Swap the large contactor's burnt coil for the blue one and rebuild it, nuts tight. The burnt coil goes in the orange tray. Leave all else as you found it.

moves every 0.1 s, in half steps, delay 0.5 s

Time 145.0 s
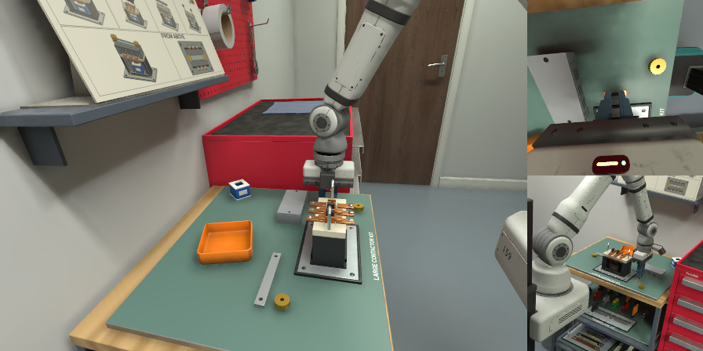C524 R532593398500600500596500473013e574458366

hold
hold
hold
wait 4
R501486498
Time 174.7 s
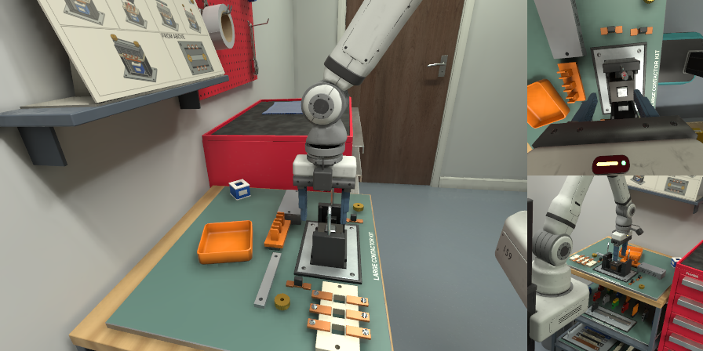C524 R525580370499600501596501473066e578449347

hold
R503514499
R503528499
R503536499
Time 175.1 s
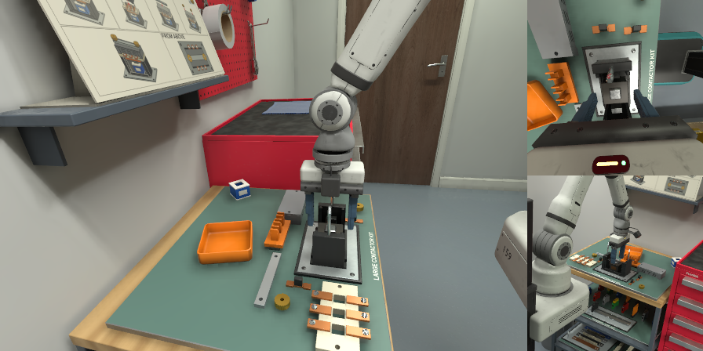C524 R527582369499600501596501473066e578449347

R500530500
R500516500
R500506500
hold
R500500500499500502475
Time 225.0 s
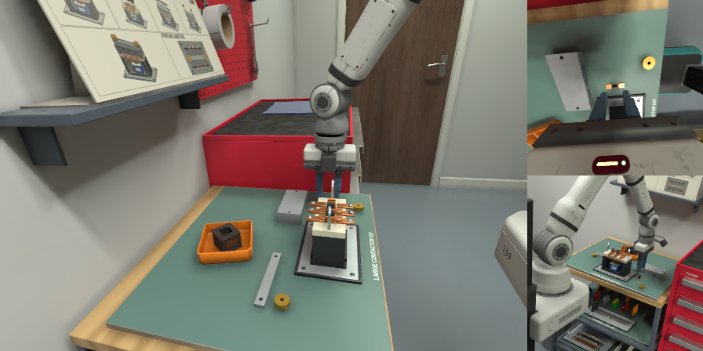C524 R532585398499600500596501472028e579453362

hold
R499510502
R497518501
R497522501
R500518500
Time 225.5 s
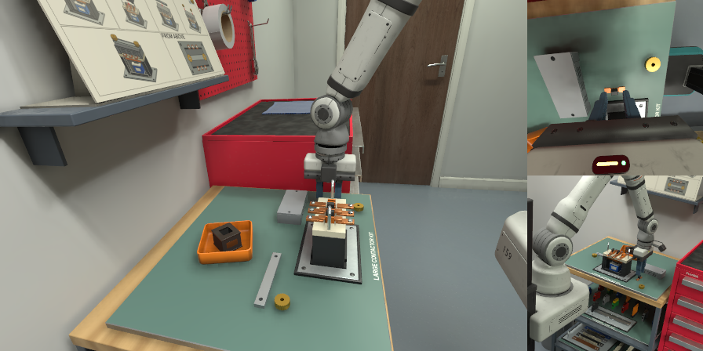C524 R533589398499600500596501472028e576455365

R503512499
hold
hold
hold
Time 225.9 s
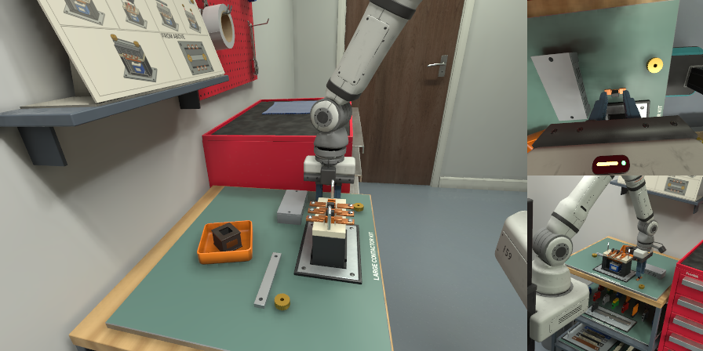C524 R532591398499600500596501472028e575456365

R500500500500500500472
hold
hold
hold
R500498500
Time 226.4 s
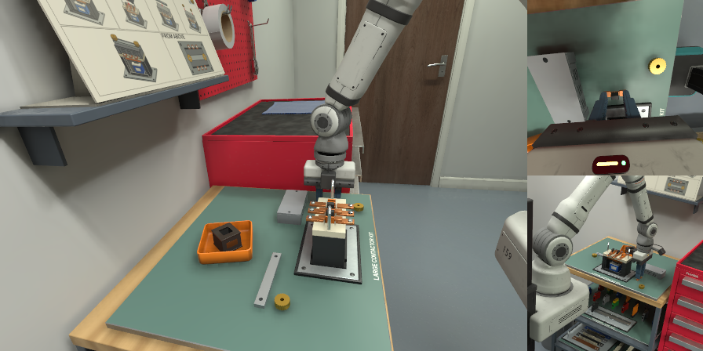C524 R532594398499600500596501472028e574458366

hold
hold
hold
R500484500
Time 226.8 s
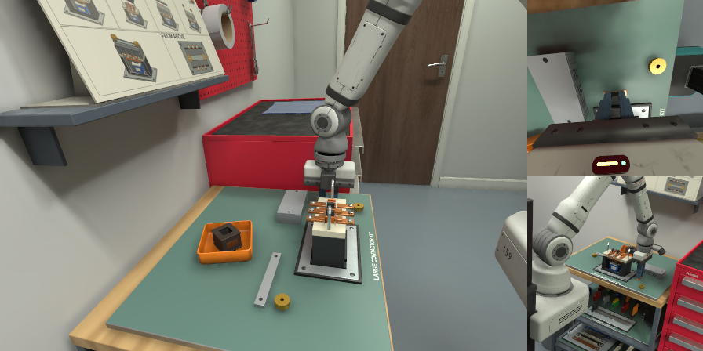C524 R532594398499600500596501472013e574458366

R500464500
R499430497
R499402495
R496378486
R496370475
R494376455
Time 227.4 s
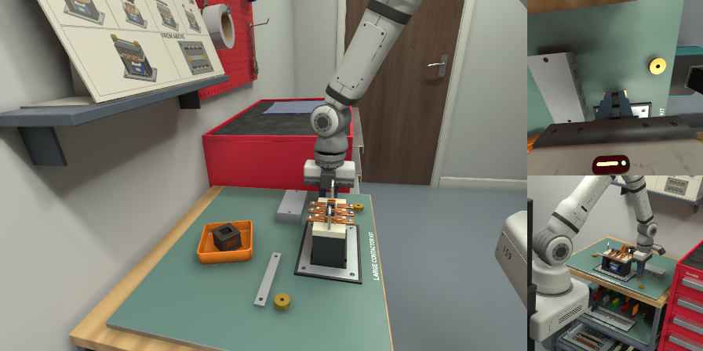C524 R532593398499600500596501472013e574457366

R492392435
R488438417
R489486412
R490540434
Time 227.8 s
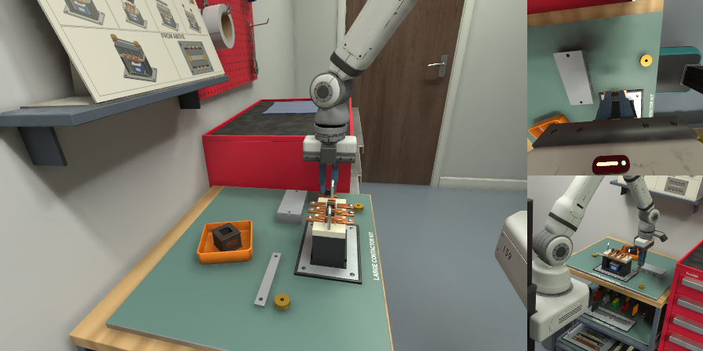C524 R532575397499600501596502472013e584449358

R494566462498500499500
R499564486
R500544496
R501522498
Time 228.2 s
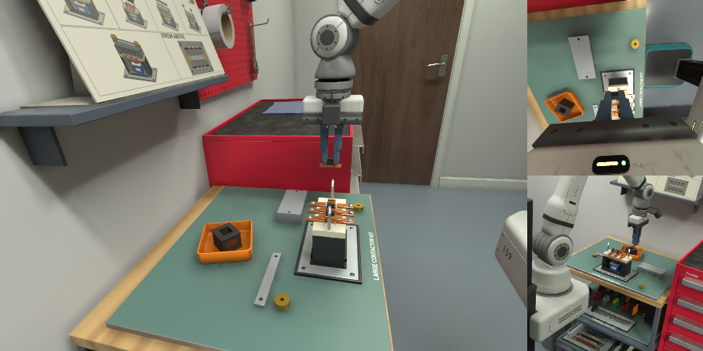C524 R531554385499600501596502472013e596442345

hold
R499500502
hold
hold
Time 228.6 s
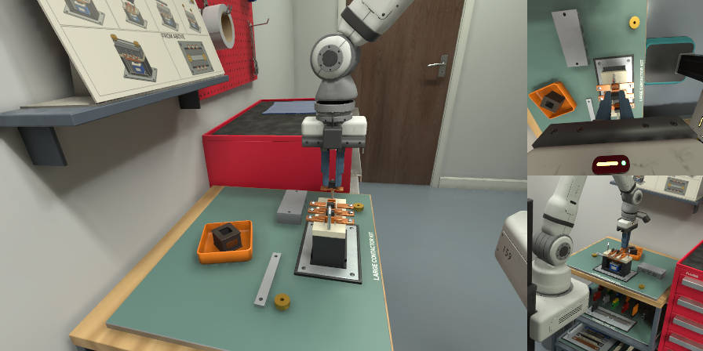C524 R529564375500600500596500472013e591443345

hold
hold
R500502500500498500500
R499506502500496500500
R499512502500496500500
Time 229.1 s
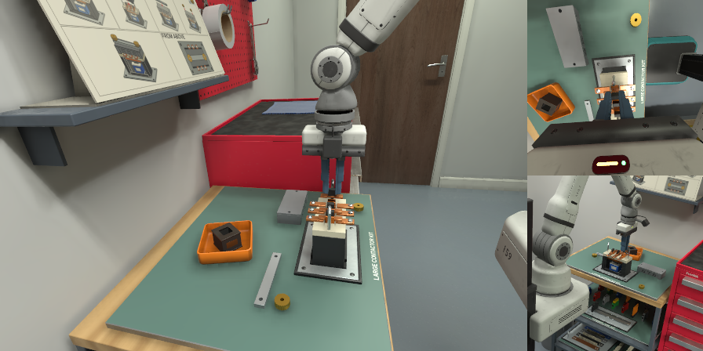C524 R529567375499600500596501472013e589444346

R501516503
R502518501
R500516500
R500512500
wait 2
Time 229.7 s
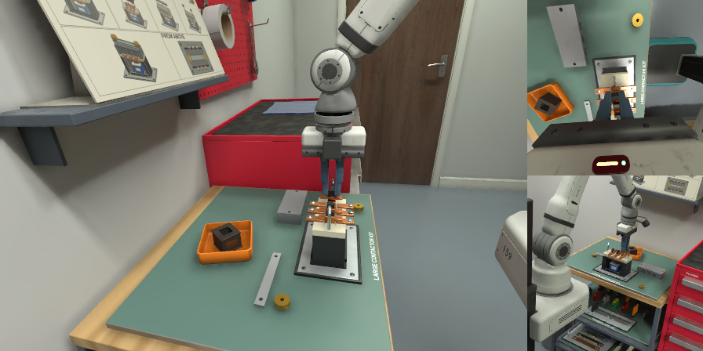C524 R529568376499600500597501474013e588444346

hold
hold
R500500500500500500515
hold
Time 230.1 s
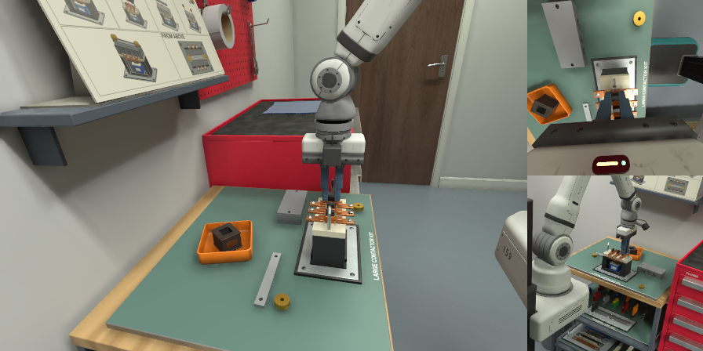C524 R529571376499600500597501474013e586445347

hold
hold
hold
hold
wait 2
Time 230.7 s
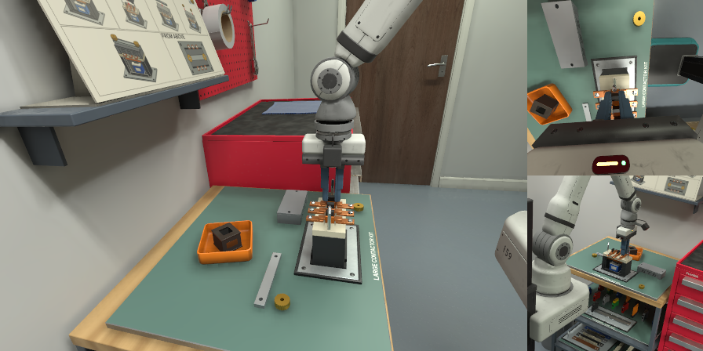C524 R529571376499600500597501474014e586445347

R500484500500500500540
R499466502500500500540
R495438509500500500540
R489424523500500500540
R471438557500500500540
R455470589500502500540
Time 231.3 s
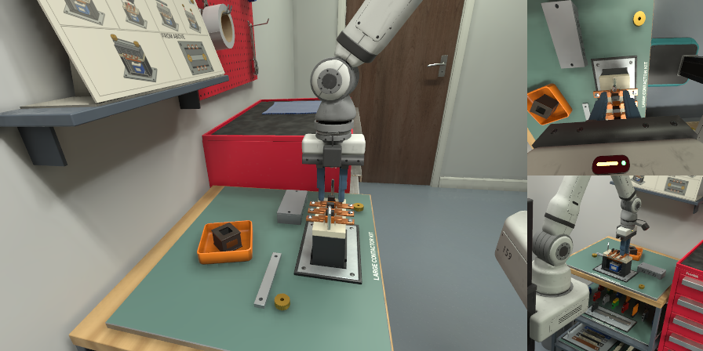C524 R529571376499600500597501474028e586445347

R444516608500502500540
R444550608500502500532
R453582593
R460600576
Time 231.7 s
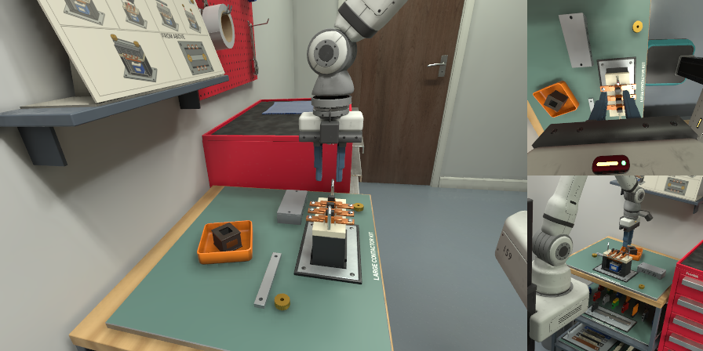C524 R528559379499600500597501475030e592443345

R474604549502502501500
R485596526
R495570509
R501546503
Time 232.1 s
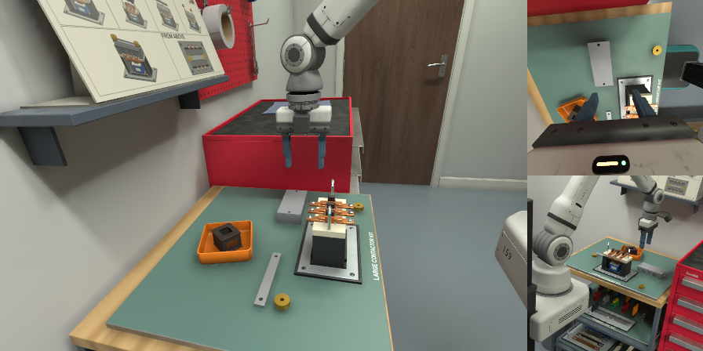C524 R517563399499600500596501473066e582449355

R502520501
R501508498500500500500
hold
hold
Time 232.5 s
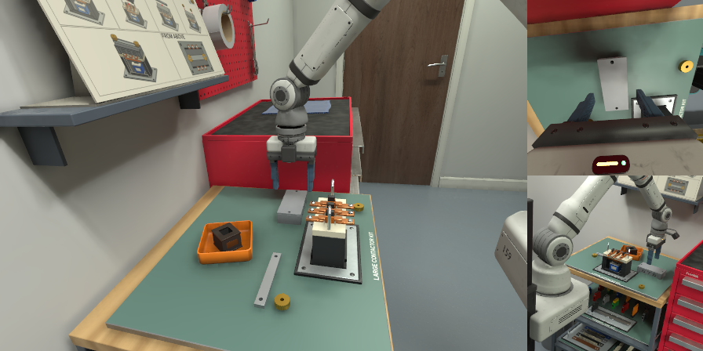C524 R512582408499600500596501472076e570461367

hold
R500506500
R500514500
R500526500
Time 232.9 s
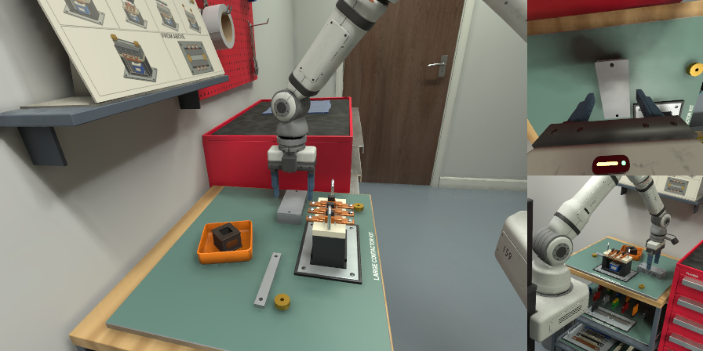C524 R512586408499600500596501472076e567464369

R500532500
R500530500
R500518500
R500508500
hold
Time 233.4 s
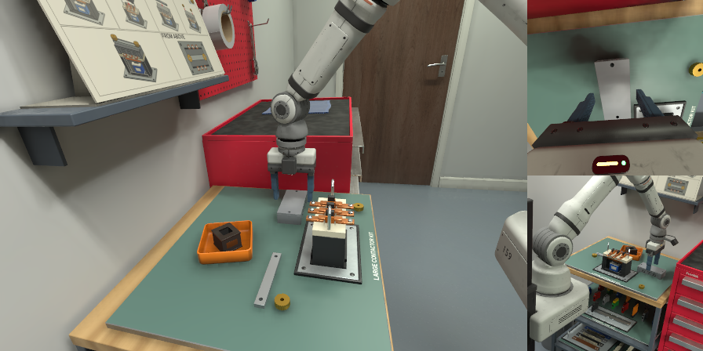C524 R512588408499600500596501472076e567464369

R500500500
R500500500500500500474
hold
hold
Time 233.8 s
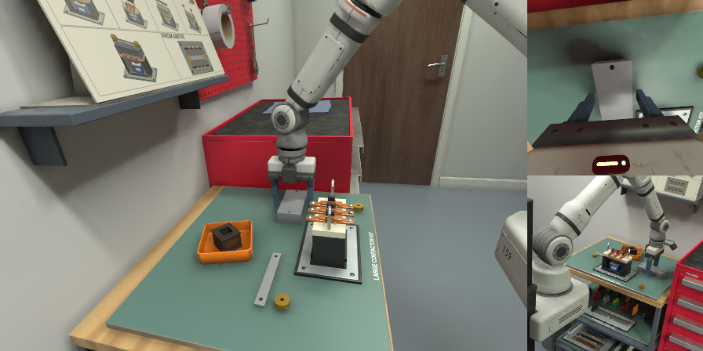C524 R512593408499600500596501472076e564467371

hold
hold
hold
hold
hold
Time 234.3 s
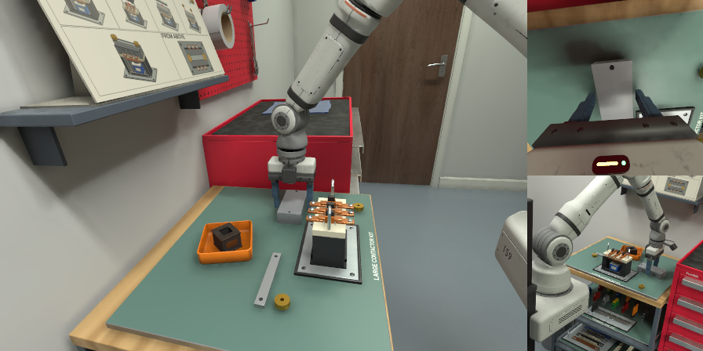C524 R512593408499600500596501472069e564468371

R500484500500500500490
R500464500
R502428497
R503400490
R509378477
R516374461
